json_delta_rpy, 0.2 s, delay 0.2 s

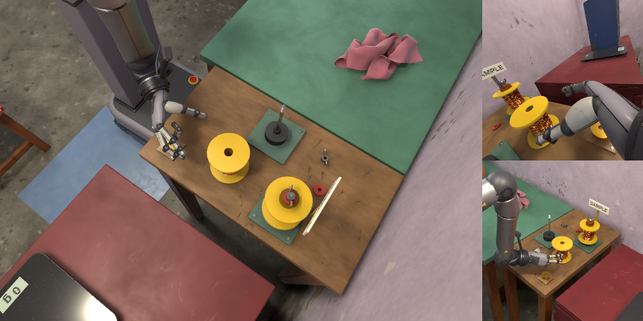R 486 -290 94, 92 13 -36, 14 -99 0, 81, tips 13 -11 103, 20 89 104, 5 90 105, -9 34 55. Base. Camera 727 -484 703, -19 31 -93, 84 54 1

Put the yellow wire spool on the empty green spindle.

{}
